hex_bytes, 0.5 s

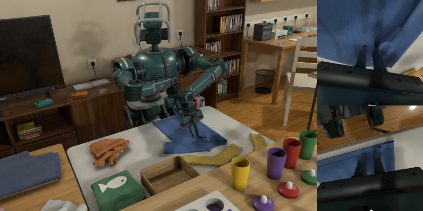R 72 708 1395, 16 98 10, 86 -19 48, 16. L 148 702 1135, 25 97 -5, 86 -19 47, 16. Base. Camera 1496, -2 42 91, 100 6 0

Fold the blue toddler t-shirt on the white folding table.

7F36AE77A9257EF804C5C7FB7827AA8FB85C7E8CC5800800800
